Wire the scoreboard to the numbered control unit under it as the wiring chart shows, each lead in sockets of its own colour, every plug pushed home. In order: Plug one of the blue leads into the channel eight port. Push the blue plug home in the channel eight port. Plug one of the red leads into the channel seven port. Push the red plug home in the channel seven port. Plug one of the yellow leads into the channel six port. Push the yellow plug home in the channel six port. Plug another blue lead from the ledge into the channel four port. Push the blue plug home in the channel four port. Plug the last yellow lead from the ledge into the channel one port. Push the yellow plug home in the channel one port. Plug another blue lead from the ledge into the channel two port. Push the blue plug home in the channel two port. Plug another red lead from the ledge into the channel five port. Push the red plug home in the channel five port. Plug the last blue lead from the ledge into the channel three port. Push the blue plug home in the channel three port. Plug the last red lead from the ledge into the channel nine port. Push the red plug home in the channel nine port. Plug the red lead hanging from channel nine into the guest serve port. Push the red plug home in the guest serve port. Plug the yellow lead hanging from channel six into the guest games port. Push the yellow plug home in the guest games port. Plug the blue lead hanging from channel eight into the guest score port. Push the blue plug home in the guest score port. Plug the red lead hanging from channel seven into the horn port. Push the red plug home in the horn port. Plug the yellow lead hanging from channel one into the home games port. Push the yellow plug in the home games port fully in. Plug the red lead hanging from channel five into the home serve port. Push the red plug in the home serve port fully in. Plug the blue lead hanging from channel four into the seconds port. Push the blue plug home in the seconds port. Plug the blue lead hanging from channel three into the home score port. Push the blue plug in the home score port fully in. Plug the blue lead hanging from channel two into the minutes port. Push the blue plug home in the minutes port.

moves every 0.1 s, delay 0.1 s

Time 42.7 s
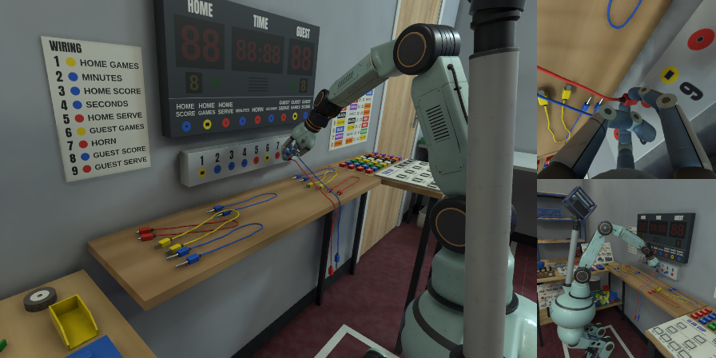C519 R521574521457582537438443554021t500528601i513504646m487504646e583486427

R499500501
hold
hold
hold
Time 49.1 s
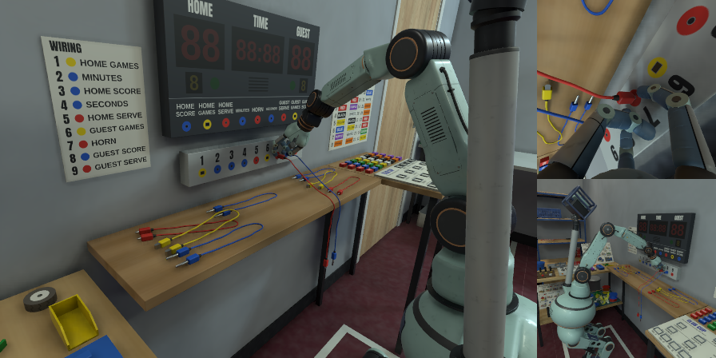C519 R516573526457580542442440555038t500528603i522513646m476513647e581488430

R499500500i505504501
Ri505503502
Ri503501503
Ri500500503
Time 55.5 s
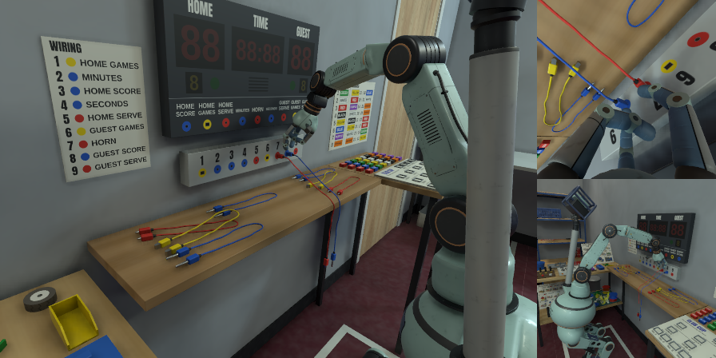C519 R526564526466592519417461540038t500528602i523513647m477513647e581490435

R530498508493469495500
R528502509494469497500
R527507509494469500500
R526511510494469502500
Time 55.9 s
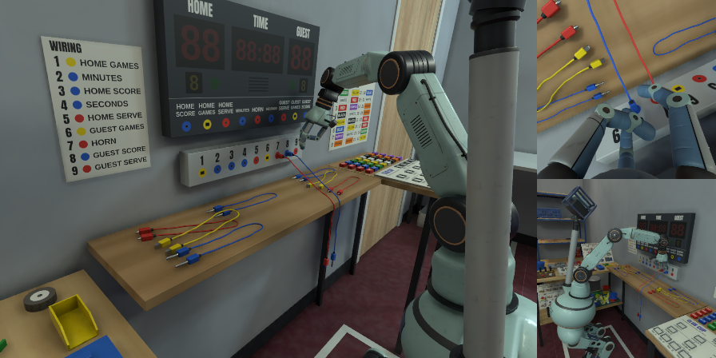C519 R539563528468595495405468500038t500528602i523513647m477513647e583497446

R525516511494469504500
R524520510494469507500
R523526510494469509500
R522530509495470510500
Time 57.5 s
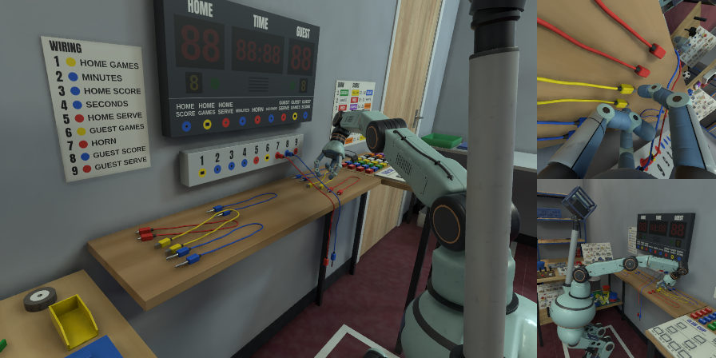C519 R561594535468580449458440432038t500528602i523513647m477513647e592542481

R492515494500499499500
R494517496501499499500
R497515498
R499509499
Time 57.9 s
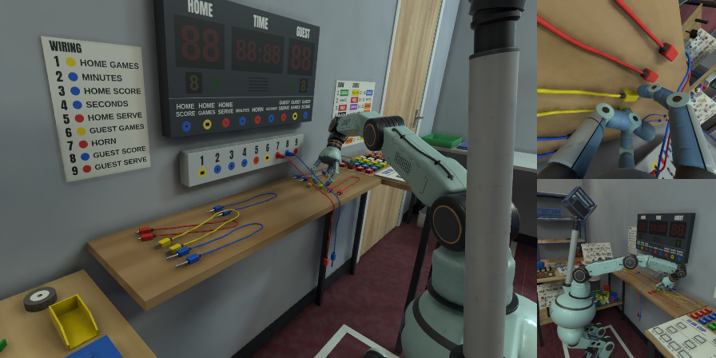C519 R558601533470580449459440431038t500528602i523513647m477513647e590540480

R500504500
hold
hold
hold
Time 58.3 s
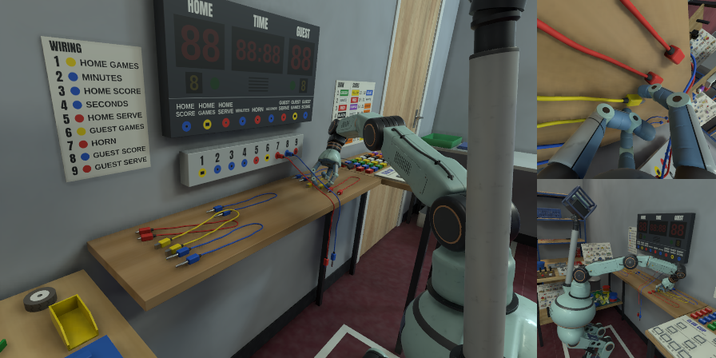C519 R558603533470580449459441431038t500528602i523513647m477513647e589540480

Ri492495500m507496501
Ri491495499m509495499
Ri490494498m510494498
Ri489494496m511494496
Ri489494496m511494496
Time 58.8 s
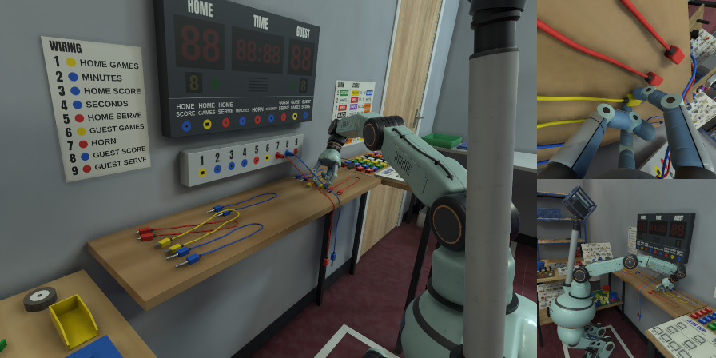C519 R558603533470581449459441431026t500528602i515509646m485509646e589540480

Ri489494495m511494495
Ri488495495m512495495
Ri489497495
Rm511497495
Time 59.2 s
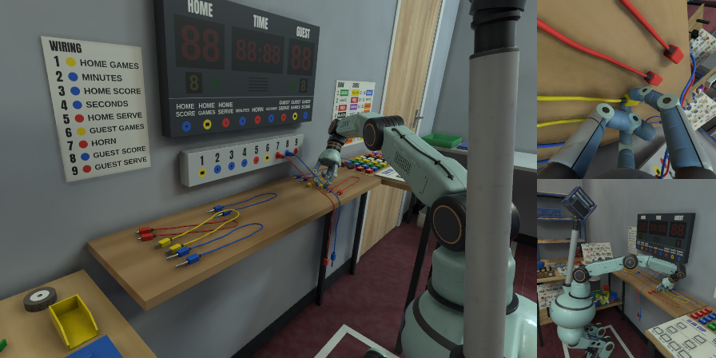C519 R558602533470580449459441431022t500528602i513505646m487505646e589540480

hold
Rt500500499
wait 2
R500496501
R501489501500502500500
R501477502499505501500
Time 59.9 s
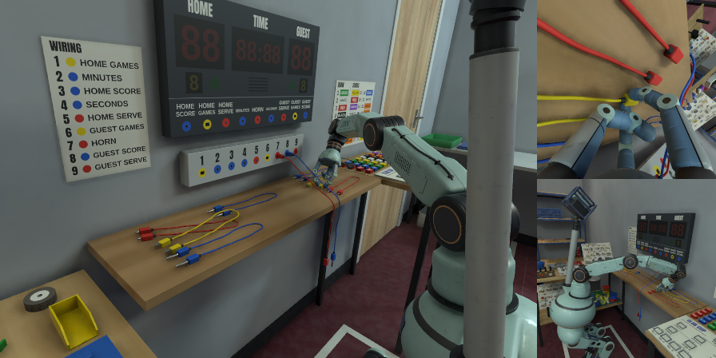C519 R558602533470580449459441431021t500528601i513505646m487505646e589540480

R501466503498509501500
R499454506498515502500
R498445507497520503500
R498440509497525504500
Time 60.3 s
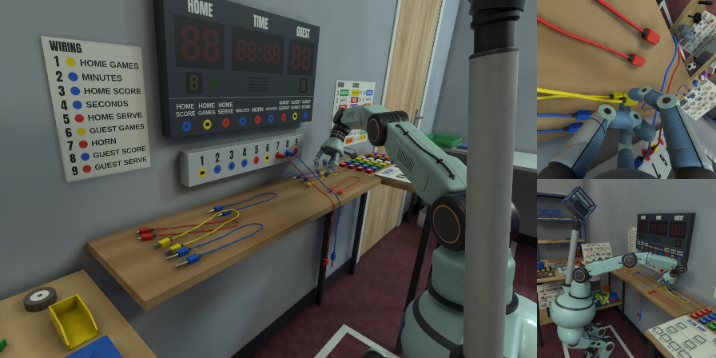C519 R557588535461579452451439438021t500528601i513504646m487504646e592535478

R498438510496529505500
R497438509497531506500
R497439509497532506500
R497441508498533507500
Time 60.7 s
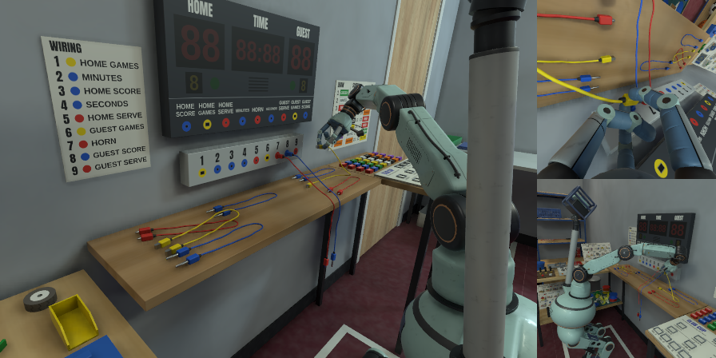C519 R556561540440574470435432466021t500528601i513504646m487504646e598520472

R499443508499533507500
R500443508500533507500
R501445508501533507500
R502446508501534507500
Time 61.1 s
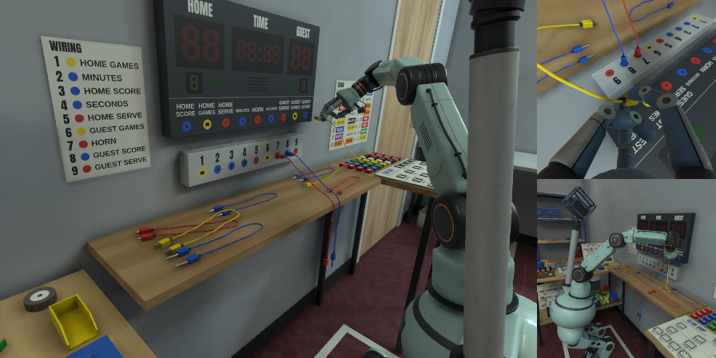C519 R555536544425567502433425501021t500528601i513504646m487504646e600501457

R502447507502534506500
R504448507503533506500
R504450507504532505500
R505455506504531504500
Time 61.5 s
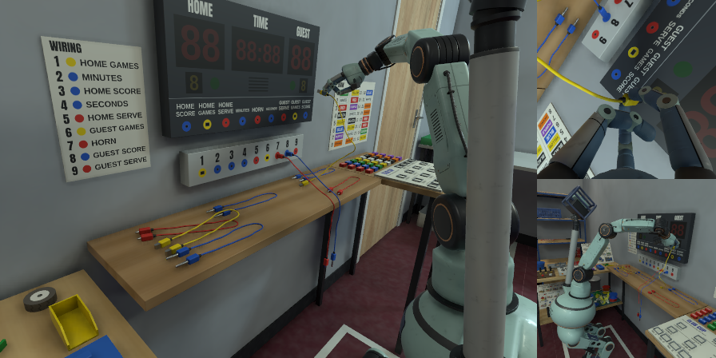C519 R556513549430559540449419529021t500528601i513504646m487504646e598488438

R504459505504529504500
R504462503505526503500
R504465503505523502500
R505468502504522501500
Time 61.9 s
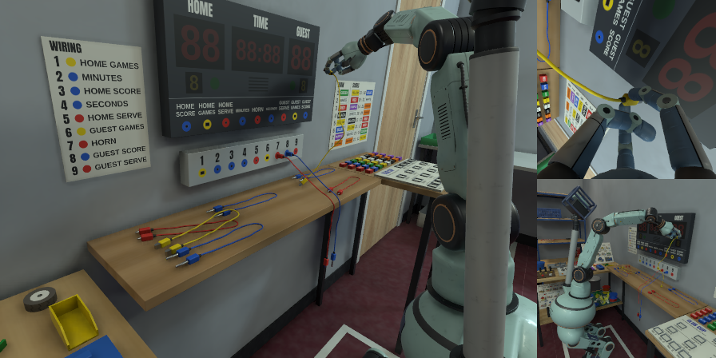C519 R559494551450552569470415542021t500528601i513504646m487504646e595482424

R505471502504521501500
R506473501504521501500
R507474498504521501500
R512477494504521501500
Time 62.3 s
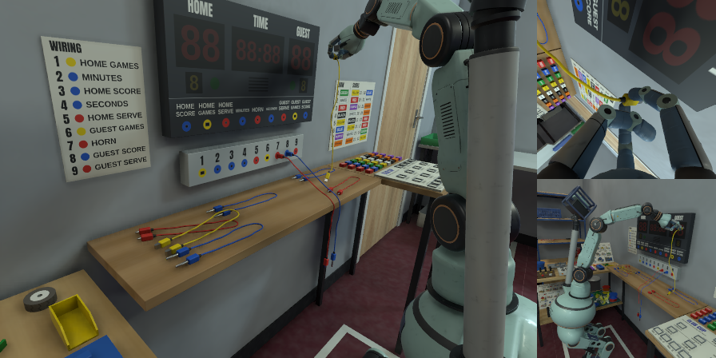C519 R562481552473547584485412545021t500528601i513504646m487504646e593481419

R517482490503521501500
R522486484502522500500
R526490480502522500500
R528494476501522500500
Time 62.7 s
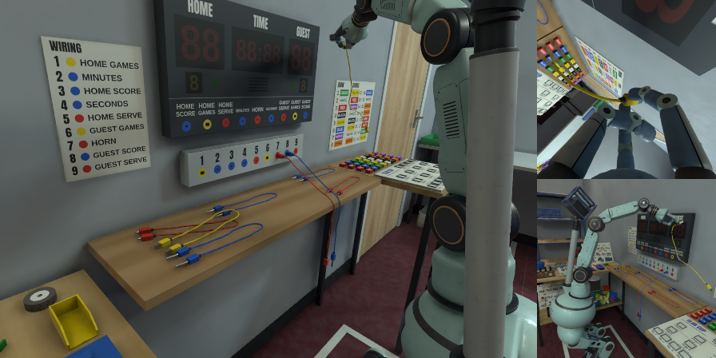C519 R569473548499543590500410543021t500528601i513504645m487504646e593480415

R529496473501522500500
R528496471501522499500
R526497469500522499500
R523499466500523500500
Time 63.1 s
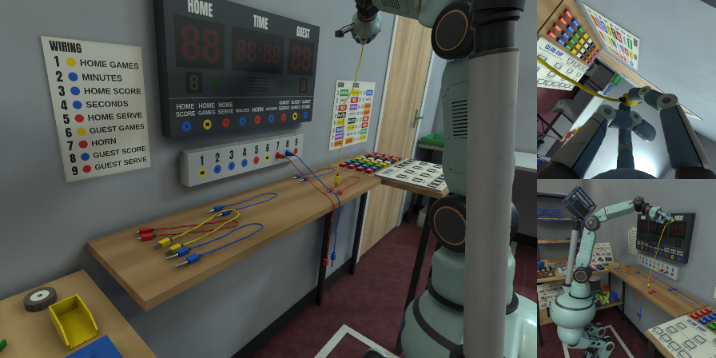C519 R582470536528541587513409539021t500528601i513504645m487504646e594478407

R521500463501523500500
R518500461500523499500
R516501459500523499500
R510504459500522499500
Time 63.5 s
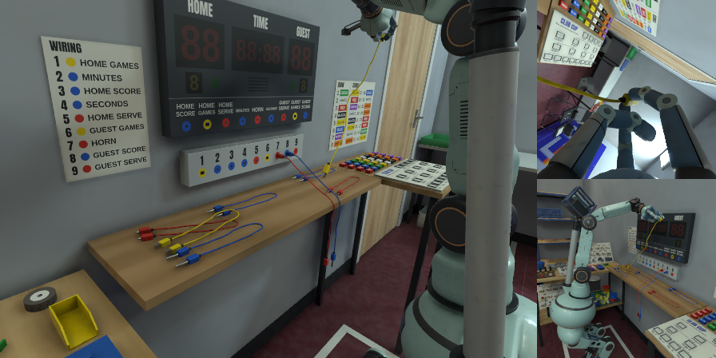C519 R592469520554539574524408531021t500528601i513504645m487504646e596477403

R504506459499521500500
R497512462498516501500
R490520465497511501500
R484528468496503503500
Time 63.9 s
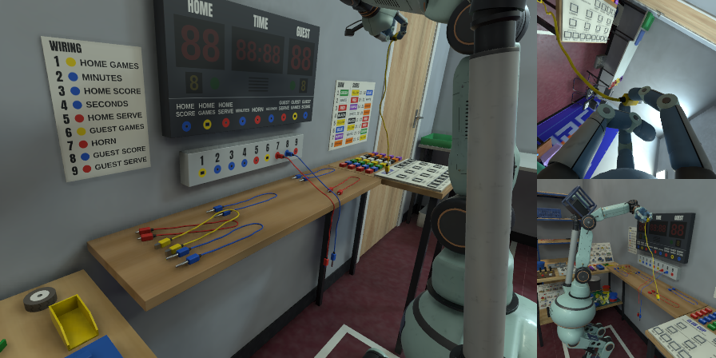C519 R594472503572539557531408523021t500528601i513504645m487504646e598477401

R480535471495496504500
R478542474494490505500
R476547477492485506500
R476548479492483507500
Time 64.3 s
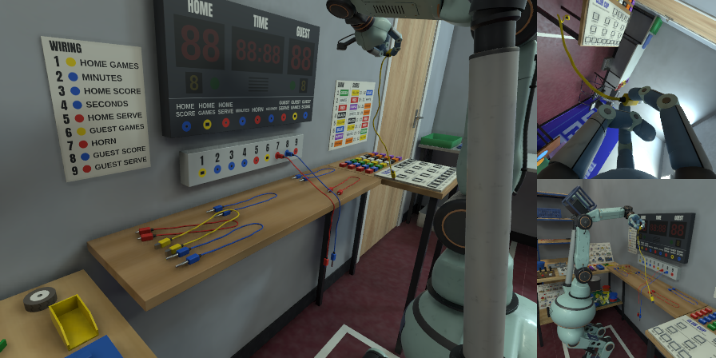C519 R585486490568545558534411529021t500528601i513504645m487504646e605476395

R476550480491483507500
R478550482491482506500
R480548485491482505500
R482541487491482505500
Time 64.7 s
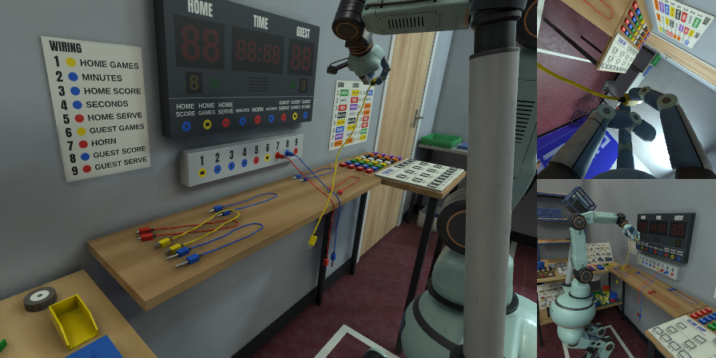C519 R575507482547556568532417546021t500528601i513504645m487504646e617476390

R484535489490482504500
R486526491490482503500
R487518493490482503500
R489510495491482501500
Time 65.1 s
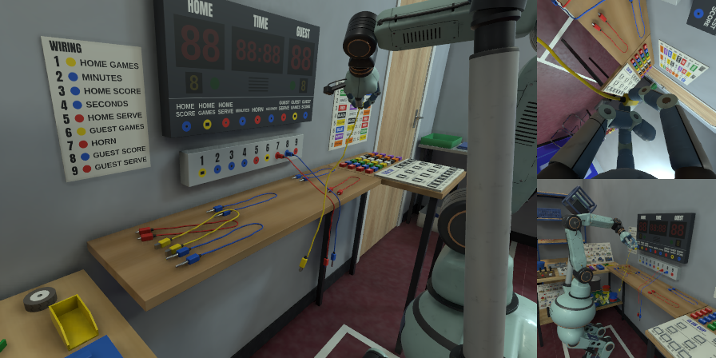C519 R567522477526567570522426563021t500528601i513504645m487504646e624477386

R490506496492482497500
R489507498493483491500
R488508500495484485500
R486511502498484479500
